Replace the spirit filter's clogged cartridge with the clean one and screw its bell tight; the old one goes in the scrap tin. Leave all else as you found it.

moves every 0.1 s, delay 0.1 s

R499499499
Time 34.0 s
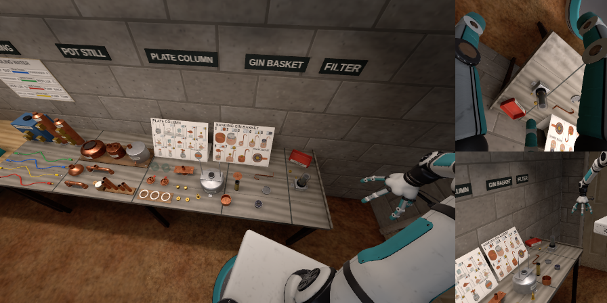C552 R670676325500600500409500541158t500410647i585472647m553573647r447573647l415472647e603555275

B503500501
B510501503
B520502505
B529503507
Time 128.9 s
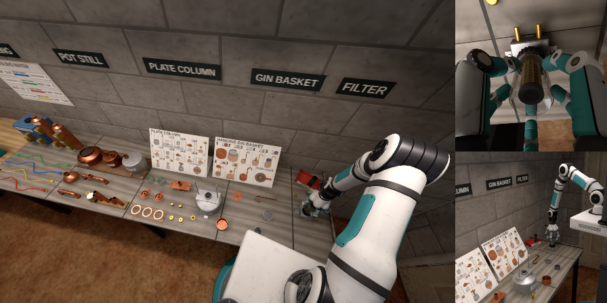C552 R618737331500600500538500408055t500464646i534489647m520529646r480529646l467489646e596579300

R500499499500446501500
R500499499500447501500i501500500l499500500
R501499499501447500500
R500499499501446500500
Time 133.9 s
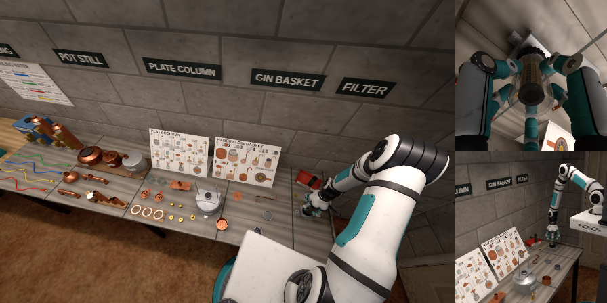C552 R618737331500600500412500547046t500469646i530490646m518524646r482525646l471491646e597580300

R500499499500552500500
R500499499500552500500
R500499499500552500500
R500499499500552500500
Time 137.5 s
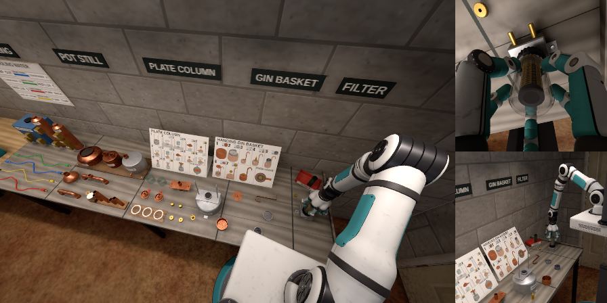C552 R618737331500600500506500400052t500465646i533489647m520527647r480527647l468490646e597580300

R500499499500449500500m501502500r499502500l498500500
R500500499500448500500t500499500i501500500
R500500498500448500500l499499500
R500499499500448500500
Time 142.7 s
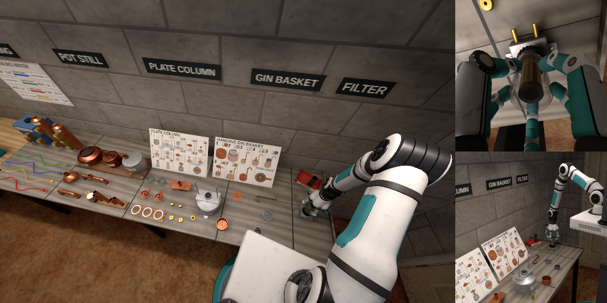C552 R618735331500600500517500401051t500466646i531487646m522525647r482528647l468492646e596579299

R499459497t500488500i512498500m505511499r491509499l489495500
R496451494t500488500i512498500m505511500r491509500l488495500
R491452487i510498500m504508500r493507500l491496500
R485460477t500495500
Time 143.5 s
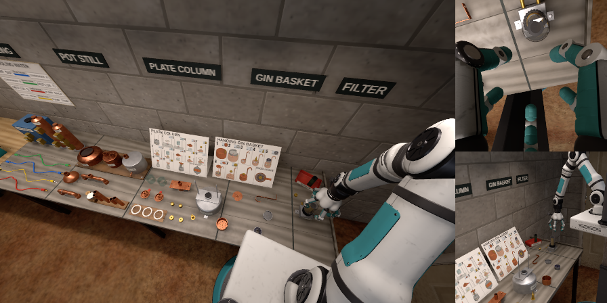C552 R609706318500600501517501401085t500450646i548484646m530541646r470541646l452485646e584553282

R491494485
R494496489
R497498494
R499498497
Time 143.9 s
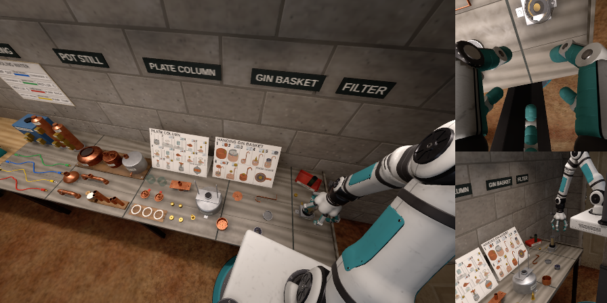C552 R605704313500600500517500401085t500450646i548484646m530541646r470541646l452485646e582549278

hold
hold
hold
hold
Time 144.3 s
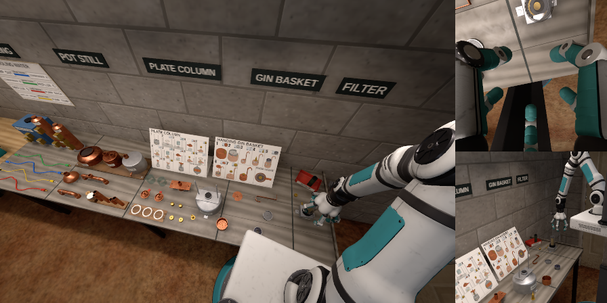C552 R605704313500600500517500401085t500450646i548484646m530541646r470541646l452485646e581549277

hold
hold
hold
hold
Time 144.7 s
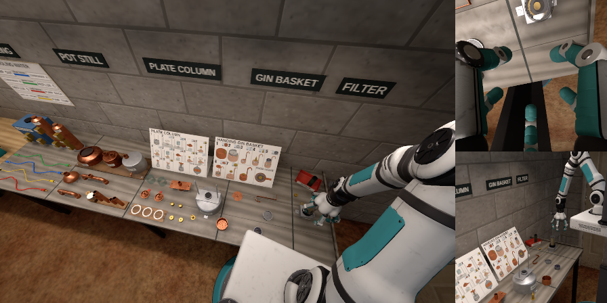C552 R605704313500600500517500401085t500450646i548484646m530541646r470541646l452485646e581549277

done
